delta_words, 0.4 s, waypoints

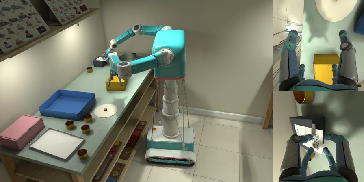R -408 1002 2348, -53 82 20, 29 39 -87, 44, tips 0 -29 123, 29 0 123, 0 28 123, -29 0 123. L -234 915 1664, 0 100 0, -79 0 -61, 126, tips 0 73 124, 73 0 123, 0 -73 123, -72 0 123. Base. Camera 1084, -4 52 85, 100 8 0

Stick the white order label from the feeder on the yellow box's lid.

R left 1 up 1 away 1 tipaway 0 close 14t500508500i492500500m500492500r507500500 L right 0t500499500i500500500m500501500r500500500
